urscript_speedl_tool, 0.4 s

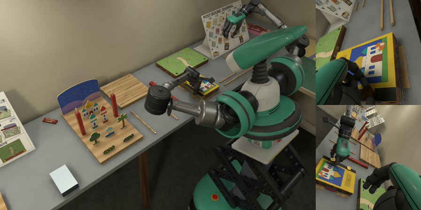R 413 732 1369, -22 97 -12, -86 -25 -44, 36, tips 15 22 125, 23 73 125, 6 72 125, -10 40 66, -21 39 59. L 218 959 1136, 0 100 0, -39 0 -92, 9, tips 18 -29 107, 18 -63 108, 7 -44 67, -10 -40 59, -21 -40 54. Base. Camera 992, 0 68 73, 100 0 0

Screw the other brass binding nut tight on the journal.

speedl(in_tool([0.000, 0.000, 0.000, 0.00, 0.00, 0.00]), a=5) # right
rq_move(159) # right
set_thumb([0.000, 0.000, 0.000]) # right
set_index([0.000, 0.000, 0.000]) # right
set_middle([0.000, 0.000, 0.000]) # right
set_ring([0.000, 0.000, 0.000]) # right
set_little([0.000, 0.000, 0.000]) # right
speedl(in_tool([0.003, -0.004, 0.000, -0.02, -0.01, 1.64]), a=5) # left
rq_move(255) # left
set_thumb([0.000, 0.000, 0.000]) # left
set_index([0.000, 0.000, 0.000]) # left
set_middle([0.000, 0.000, -0.006]) # left
set_ring([0.000, -0.002, -0.003]) # left
set_little([-0.001, -0.002, -0.003]) # left
set_base([0.000, 0.000, 0.000])
